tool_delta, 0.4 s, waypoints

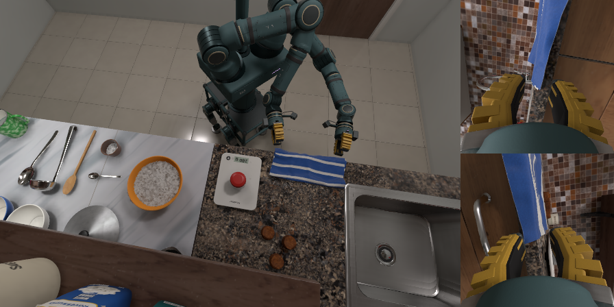R 181 833 356, 8 9 -99, 1 -100 -9, 33. L 451 845 310, -29 -5 -95, -1 100 -5, 32. Camera 840, -3 94 34, 100 3 0

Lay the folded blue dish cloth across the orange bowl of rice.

R500500500500500500498 L497498537505492500498
